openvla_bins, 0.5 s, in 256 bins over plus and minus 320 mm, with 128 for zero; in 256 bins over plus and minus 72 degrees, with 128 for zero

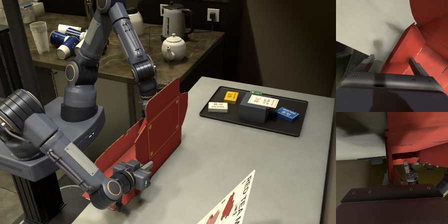R -65 172 1134, 46 -23 86, -88 -23 41, 3. L -42 48 1354, 21 87 44, -4 46 -89, 100. Base. Camera 796, -3 -86 -51

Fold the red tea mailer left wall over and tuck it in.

128 128 128 128 128 128 1 138 135 118 126 176 124 117 128 128 128
